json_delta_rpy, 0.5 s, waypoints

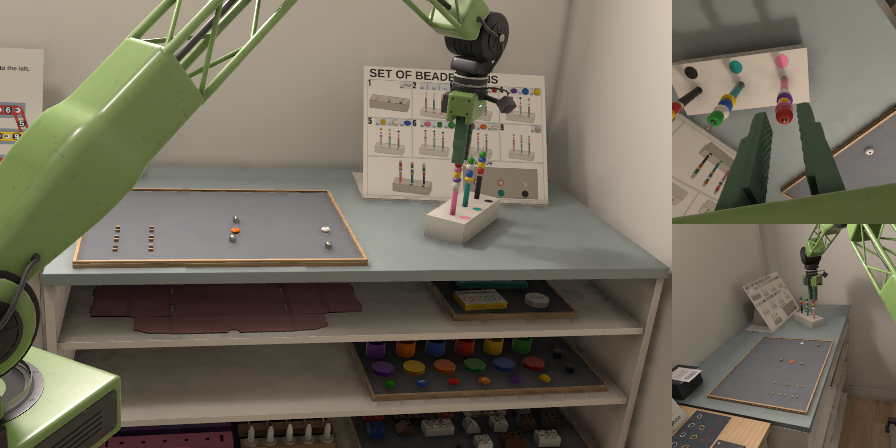R 951 -326 152, 0 0 -100, -100 -2 0, 24. Base. Camera -543 -702 579, 86 36 -35, 41 -91 8

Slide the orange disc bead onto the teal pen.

{"arm": {"position": {"x": -48.4, "y": 67.7, "z": 24.0}}}
